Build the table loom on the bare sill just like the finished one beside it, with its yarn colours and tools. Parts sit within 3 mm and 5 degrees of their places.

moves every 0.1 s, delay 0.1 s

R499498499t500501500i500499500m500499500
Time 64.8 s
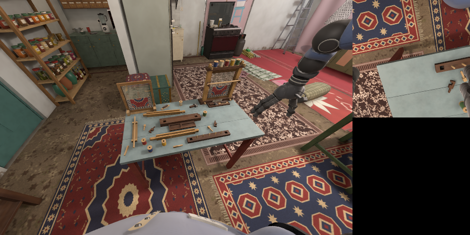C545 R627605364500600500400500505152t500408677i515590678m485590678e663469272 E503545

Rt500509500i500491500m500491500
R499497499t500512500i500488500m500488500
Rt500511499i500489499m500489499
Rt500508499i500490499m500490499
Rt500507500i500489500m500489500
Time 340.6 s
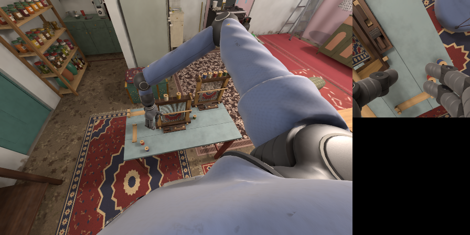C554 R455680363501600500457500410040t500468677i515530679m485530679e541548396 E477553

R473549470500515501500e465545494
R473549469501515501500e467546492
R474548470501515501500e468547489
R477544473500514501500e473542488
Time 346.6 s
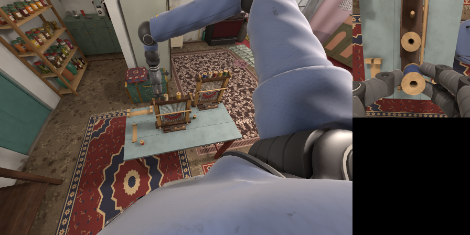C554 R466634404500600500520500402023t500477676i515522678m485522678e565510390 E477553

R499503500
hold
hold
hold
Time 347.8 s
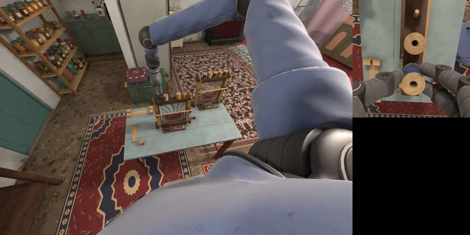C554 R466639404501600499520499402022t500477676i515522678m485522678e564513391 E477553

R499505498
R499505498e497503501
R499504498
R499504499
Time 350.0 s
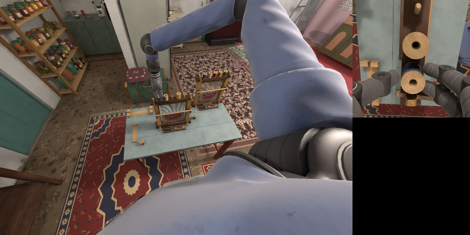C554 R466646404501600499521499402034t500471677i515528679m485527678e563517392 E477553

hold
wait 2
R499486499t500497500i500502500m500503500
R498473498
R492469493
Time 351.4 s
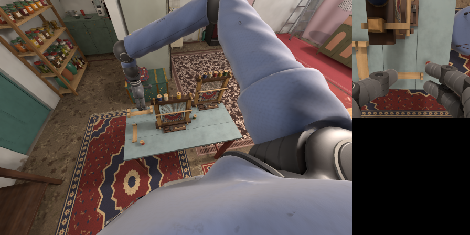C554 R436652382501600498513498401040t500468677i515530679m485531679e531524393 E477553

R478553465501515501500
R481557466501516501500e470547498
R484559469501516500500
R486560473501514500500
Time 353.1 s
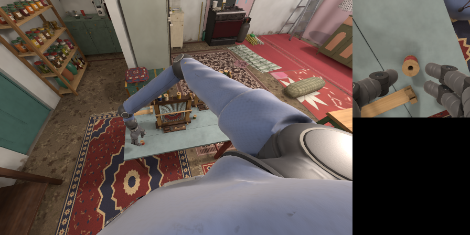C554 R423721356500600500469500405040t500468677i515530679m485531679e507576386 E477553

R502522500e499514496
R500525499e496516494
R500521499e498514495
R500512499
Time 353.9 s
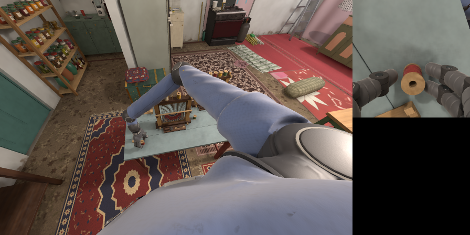C554 R424735356500600500469500405040t500468677i515530679m485531679e506584383 E477553

Rt500506500i500493500m500494500
hold
Rt500506500i500493500m500494500
Rt500506499i500493499m500494499
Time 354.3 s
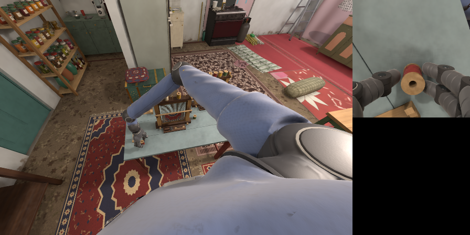C554 R424735356500600500469500405030t500473677i515525679m485526679e506584383 E477553

Rt500506500i500493500m500494500
Rt500501500i500498500m500494500
Rt500502499i500498499m500499499
Rt500505497i500496497m500497498
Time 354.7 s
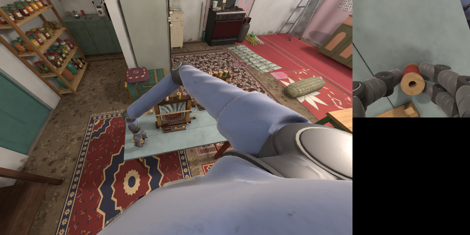C554 R424734356500600500469500405024t500475677i515521679m485522679e506584383 E477553

Rt500508497i500495498m500496498
Rt500506498m500497499
Ri500496499m500496499
hold
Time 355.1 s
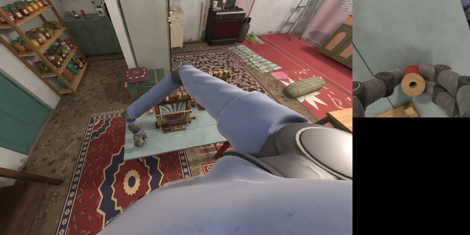C554 R424735356500600500469500405023t500476676i515521678m485522678e506584383 E477553

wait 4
R501487500
R505474501
R516462504500498500500
R529456507500495500500i500495499e530464517
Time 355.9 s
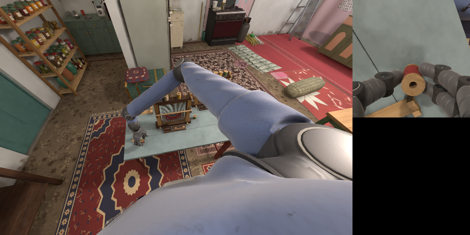C554 R426727357500600500470500405023t500476676i515521678m485522678e508581385 E477553

R538453510500494500500t500506498m500495498e536461517
R542452511500494499500t500507498i500494498e543460516
R543452512499493499500m500494498e545460513
R542453512499493499500e546461510
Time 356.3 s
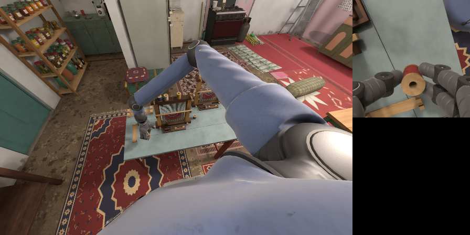C554 R442706362499600501479500402022t500476676i515520678m485522678e524564392 E477553

R542453512500493499500e547462507
R544452512500493499500e550461505
R544452511499493499500e551461501
R544452511499494499500e550463497
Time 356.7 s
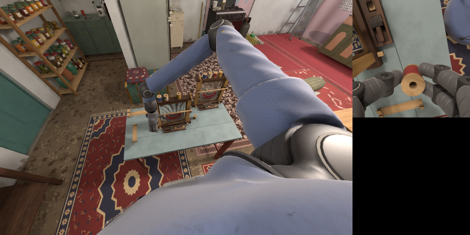C554 R461686367499600501489500401022t500477676i515520678m485522678e546546396 E477553

R542452512500494499500
R542452513500493499500
R540451516499493498500
R537452520499493498500e548466486
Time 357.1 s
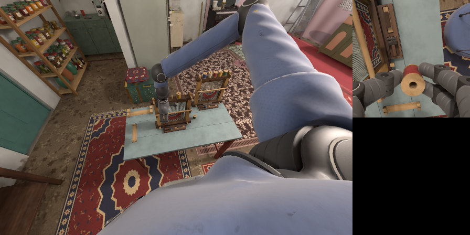C554 R480665373499600501499501400022t500477676i515520678m485522678e569529393 E477553

R531451527500492499500e543466484
R523453535500492499500
R512459543500493499500
R500467546500494499500
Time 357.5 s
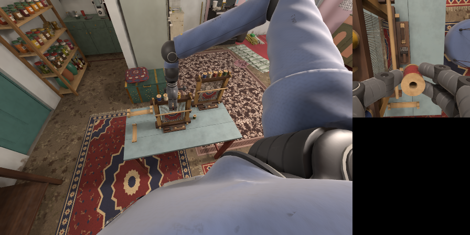C553 R492643390499600500512500401022t500477676i515520678m485522678e590513386 E477553

R494474541500495499500e493487499
R492481533500496499500e492488500
R494487524501497500500
R497492516501498500500
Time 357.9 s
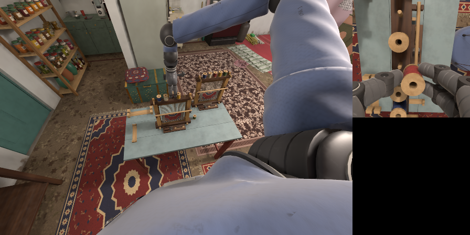C554 R490635404500600499518499402022t500477676i515520678m485522678e588509385 E477553

R498496511501498500500
R498500507
R498502503
R498502500
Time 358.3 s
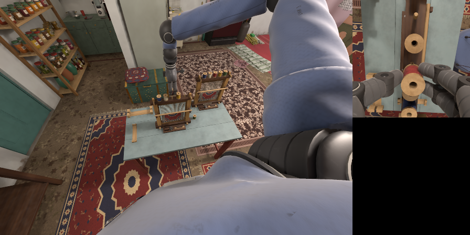C554 R489635409500600500520500402022t500477676i515520678m485522678e586509386 E477553

hold
hold
hold
R500499499
R500501499
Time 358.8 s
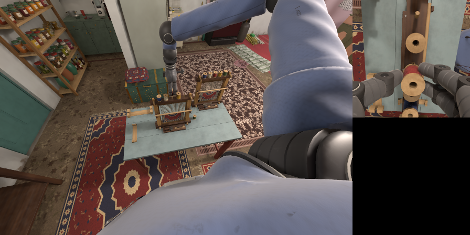C554 R489635409500600500520500402022t500477676i515520678m485522678e586509386 E477553

R501503498
R501504497499500500500
R501503498
R500503498
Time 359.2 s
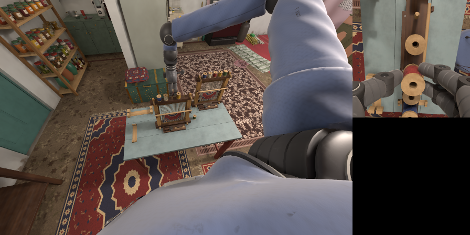C554 R489637409500600499520499402022t500477676i515520678m485522678e586510386 E477553

R499504498
R499504498
R500504498
R500504498
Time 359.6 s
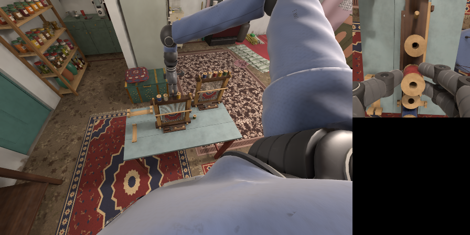C554 R489640409500600499520499402022t500477676i515520678m485522678e586512387 E477553

R499504498
R499504498
R499504499
R500503499
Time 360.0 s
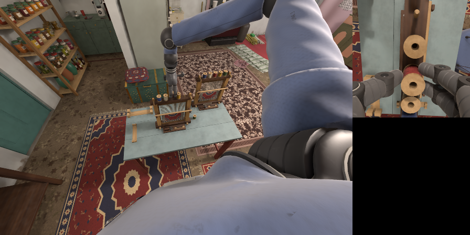C554 R489642409500600499520499402022t500477676i515520678m485522678e586513387 E477553

R500503498
R499504498
R499504499e498502501
R499504499
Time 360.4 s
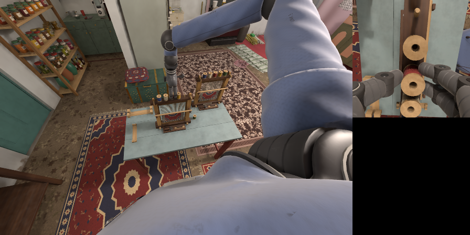C554 R489644409500600499520499402022t500477676i515520678m485522678e585514387 E477553

R499504498
hold
R500498498
hold
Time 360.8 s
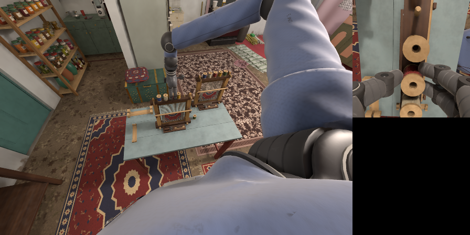C554 R489646409500600499520499402022t500477676i515520678m485522678e585515388 E477553

R499499499
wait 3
Ri500496499
Rt500503499i500498499m500498499
Rt500499500i500501500m500501500
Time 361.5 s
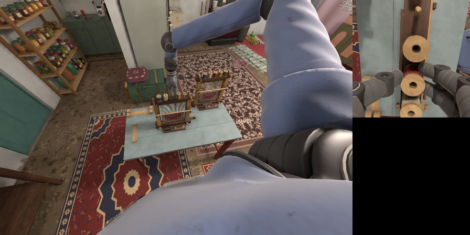C554 R489646409500600499520499402022t500477676i515520678m485522678e585515388 E477553

Rt500498500i500502500m500502500
Rt500497500i500503500m500503500
Rt500496500i500504500m500503500
Rt500496500i500507500m500505500
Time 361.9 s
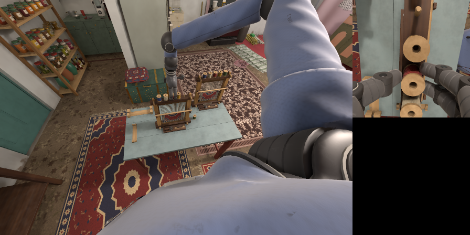C554 R489646409500600499520499402029t500473676i515523678m485525678e585515388 E477553

Rt500497500m500503500
Rm500502500
Rt500499500
hold
hold
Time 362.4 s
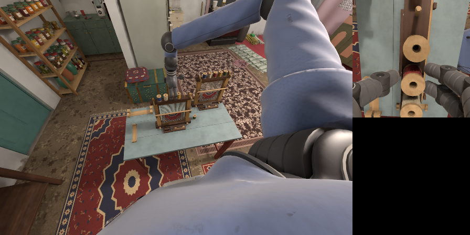C554 R489646409500600499520499402036t500470676i515529678m485528678e585515388 E477553

R500486498t500498500i500502500m500502500
R500473499
R501466506500498500500
R505467516500496500500
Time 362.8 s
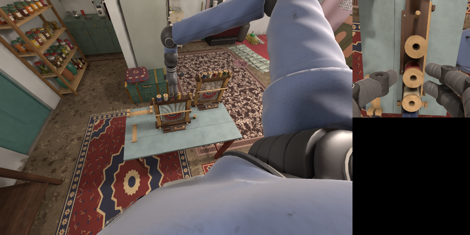C554 R490639409500600499521499402039t500469676i515530678m485530678e586512386 E477553

R511477534500492500500e502489496
R518491548500489500500e499495499
R529497548500488500500e506500498
R537499540501488500500e514502496
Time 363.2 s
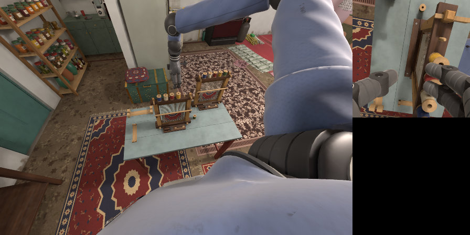C554 R496631427499600498534499406040t500468676i515531678m485530678e588507385 E477553

R538499527501489500500
R533497515501491500500
R530499509501493499500
R528503507501493499500
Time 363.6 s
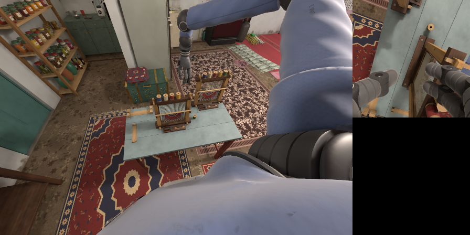C554 R511631438499600498548499412040t500468676i515531678m485530678e595507382 E477553

R533518506501489499500
R539534504501486500500e527529496
R535548500501485500500
R527556494501485500500
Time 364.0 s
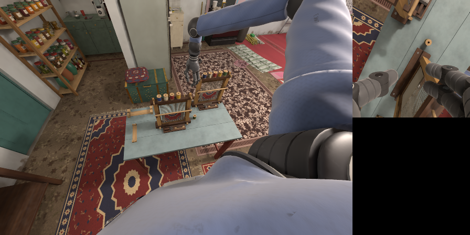C554 R528646441500600499565499424040t500468676i515531678m485530678e607517380 E477553

R517560489501485500500
R511561487501486500500
R510562486501487499500e496528506
R510561486501487500500e494527506
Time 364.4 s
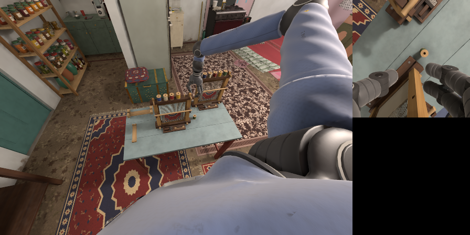C554 R535673436501600499580499440040t500468676i515531678m485530678e608529381 E477553

R510563486501486500500
R511562486501487500500
R511560487501488501500
R509556488501488501500
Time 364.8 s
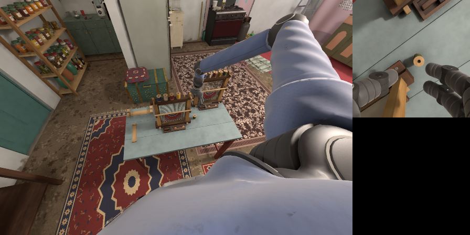C554 R539698432501600499590499456040t500468676i515531678m485530678e606539383 E477553

R507548489501490500500e496535501
R505536491501493500500e503536497
R504525494501496501500e505530496
R502515497500498501500e503523497
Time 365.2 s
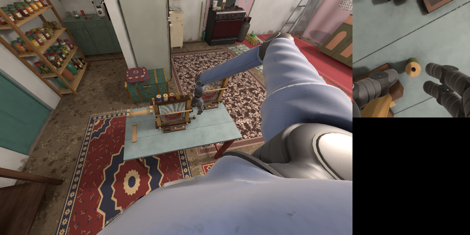C554 R543718428501600500595499468040t500468676i515531678m485530678e605553383 E477553

R500506499
hold
hold
hold
R498506496501500500500e501514498
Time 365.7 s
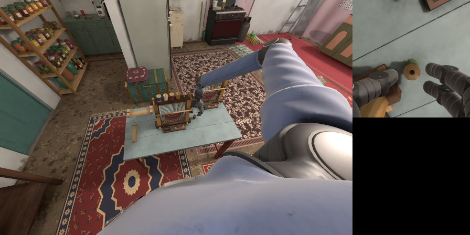C554 R543721428500600499595500469040t500468676i515531678m485530678e606558383 E477553

R497514494e502524496
R499522494e502532494
R500525497e499531495
R501521498
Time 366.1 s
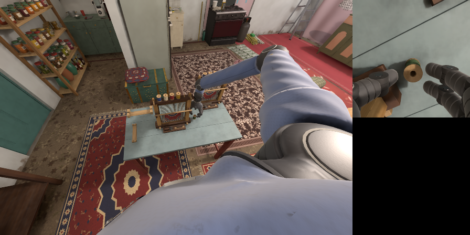C554 R542727427500600500595500469040t500468676i515531678m485530678e607567381 E477553

R499512499501500500500
R499504499
R499500498
hold
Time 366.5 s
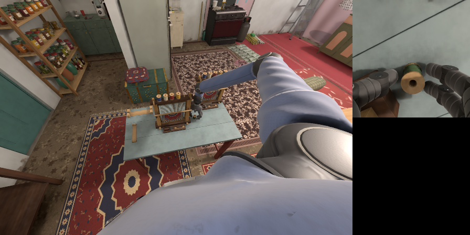C554 R542734427500600500595500469040t500468676i515531678m485530678e606572380 E477553

hold
Rt500504500i500496500m500496500
Ri500495500
Rt500504500i500495500m500496500
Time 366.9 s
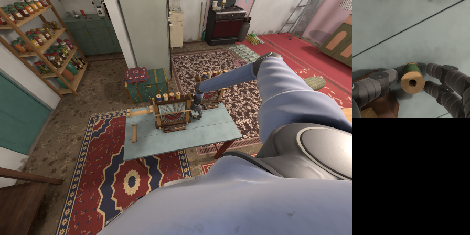C554 R542734427500600501595500469036t500470676i515529678m485529678e606572381 E477553

Rt500504500i500495500m500496500
Rt500504500i500495500m500496500
Rt500504500i500495500m500496500
R500498499t500504500i500495500m500496500
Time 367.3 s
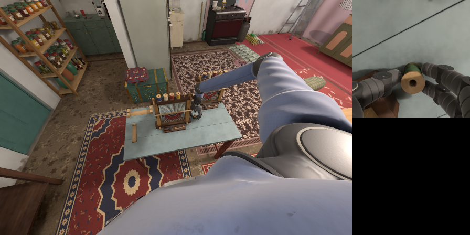C554 R542734427500600501595500469027t500475676i515523678m485524678e606572381 E477553

Rt500499500i500501500m500496500
Rt500501500i500498500m500499500
Rt500505498i500496498m500498499
Rt500508498i500494498m500497499
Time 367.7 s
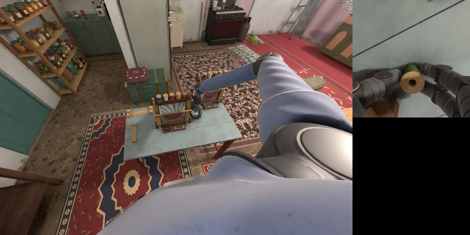C554 R542734427500600501595500469026t500474677i515523678m485522678e606572381 E477553

Rt500506498i500496499m500497499
Ri500496499
Ri500495499
hold
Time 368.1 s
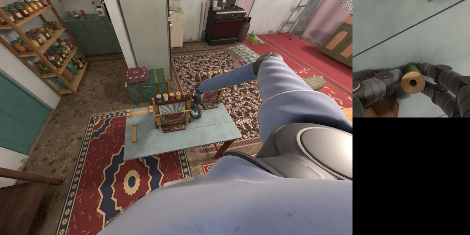C554 R542734427500600501595500469024t500476676i515522678m485522678e606572380 E477553

hold
hold
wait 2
R499486499500501500500t500506498m500496498
R499471501500503500500
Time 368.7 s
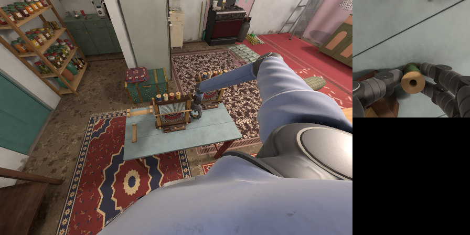C554 R542733426500600500595500469024t500476676i515522678m485522678e607571380 E477553

R498454506500507500500i500494498
R497442509500511500500t500507498
R496434513500514500500i500493498m500495499e510471499
R496432515499515499500e506471500
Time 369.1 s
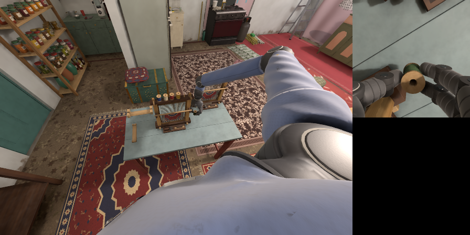C554 R541716429500600501592501460023t500476676i515522678m485522677e612563379 E477553

R495432516499516499500e504474500
R495433515499517500500e504476500
R495433515499517500500e502476500
R495432513499517500500
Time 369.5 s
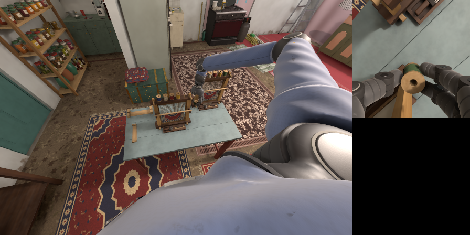C554 R540683437500600501577501436023t500476676i515522678m485522678e617547378 E477553

R490431509500517500500
R485434501500518499500e496476502
R477437489499520499500e493475503
R469444477499520500500
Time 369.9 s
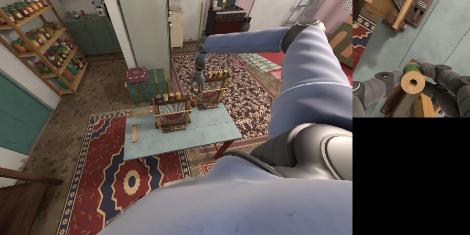C554 R535655440500600502557501418023t500476676i515522678m485522678e618537377 E477553

R464457466499519500500
R462467460499517499500e488488506
R465477461499514499500e486480506
R471482467499511500500e484475505
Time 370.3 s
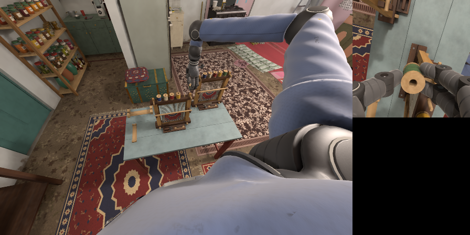C554 R522639427500600502536501407023t500476676i515522678m485522678e615532378 E477553

R478488474499508500500e487475503
R484493481499506500500e489479502
R489497487499504500500e491486502
R493501492499502500500e493492502
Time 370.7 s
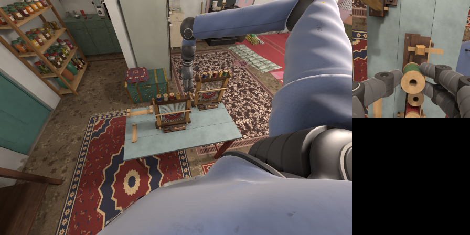C554 R513634415501600501522501402023t500476676i515522678m485522678e609519380 E477553

R496503495
R498502497
R499500498500500501500
hold
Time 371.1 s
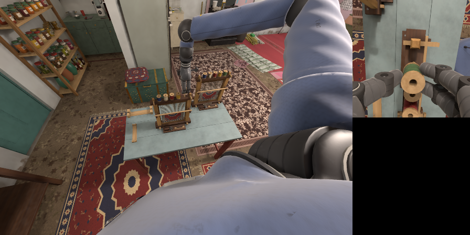C554 R511636414501600500521500402023t500476676i515522678m485522678e608519380 E477553

R500498498
hold
R499499498
R500501498
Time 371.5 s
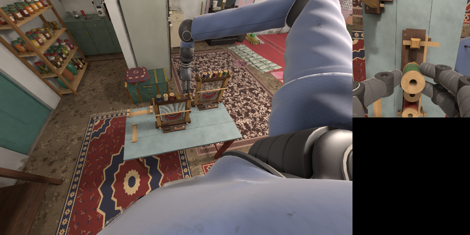C554 R511636414500600500521500402023t500476676i515522678m485522678e608519380 E477553

R502502497499500499500
R502503497
R501503498499500499500
R501504498
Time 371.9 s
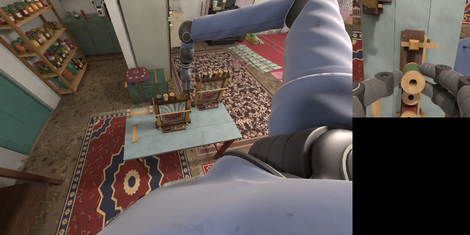C554 R512638414501600499521499402023t500476676i515522678m485522678e608520380 E477553

R500504498
R499504498
R499503498
R500503499
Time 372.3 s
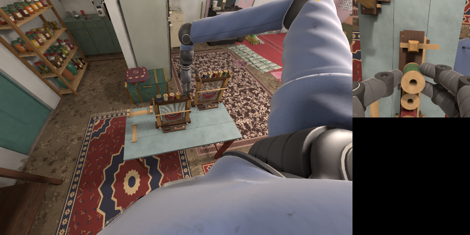C554 R512640413501600499521498402023t500476676i515522678m485522678e607521381 E477553

R500503499
R500504498
R499504498
R499504498
